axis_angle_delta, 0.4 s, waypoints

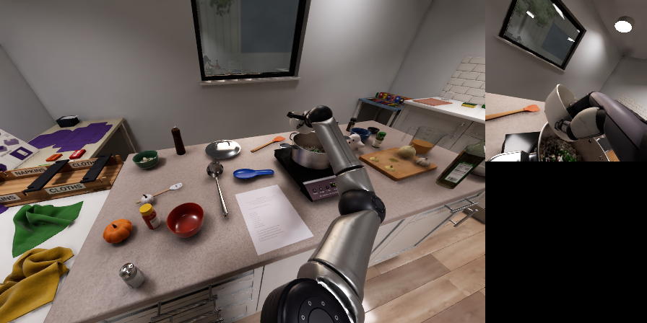R 335 -761 1174, 46 -28 -84, 16 -91 39, 0, tips 13 34 104, 18 45 106, 3 42 104, -10 43 102. Base. Head -51 35. Camera 104 -73 1466, 51 -63 -58, -78 -63 0

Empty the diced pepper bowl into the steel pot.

position: 6.4 6.4 3.0; rotation: -0.34 0.24 0.91 11.2; gripper: 0.0; thumb: 0.0 3.7 -2.5; index: -0.4 -2.9 -1.7; middle: 0.1 -0.4 -0.2; ring: 0.1 -0.7 -0.4
base: 0.0 0.0 0.0
